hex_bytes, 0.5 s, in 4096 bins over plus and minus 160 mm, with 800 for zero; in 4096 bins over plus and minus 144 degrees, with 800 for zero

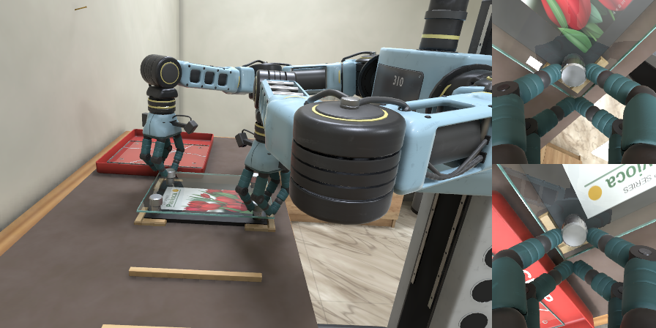R -175 303 749, 0 100 0, -44 0 -90, 19, tips 18 -17 131, 19 18 131, -19 6 128, -19 -7 128. L 56 304 589, 0 100 0, 77 0 64, 18, tips 20 17 130, 19 -18 131, -19 -4 127, -19 7 127. Base. Camera 1118, 2 35 94, 100 -7 0

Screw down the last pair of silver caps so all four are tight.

80A7AF8037FE7FE91FF9D80582B7E68007C27CF8007C37DF8008447DE800800800800800800F8A800800800800800800800800800800800800800800800
